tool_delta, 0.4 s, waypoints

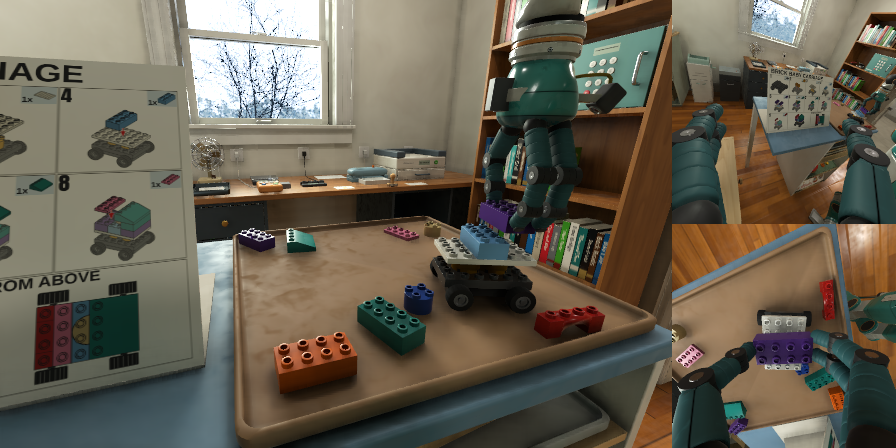R 200 83 338, -3 100 2, 0 2 -100, 58, tips 0 -39 145, 12 37 146, -12 37 146. L -543 -118 -197, 14 19 97, 97 -22 -10, 126, tips 0 75 145, 12 -74 147, -12 -74 147. Base. Head -45 17. Camera 1080, 0 29 96, 100 0 0

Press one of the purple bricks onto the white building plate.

R514501500500500509485t500517497i500487498m500487498 L501500500 B500500500
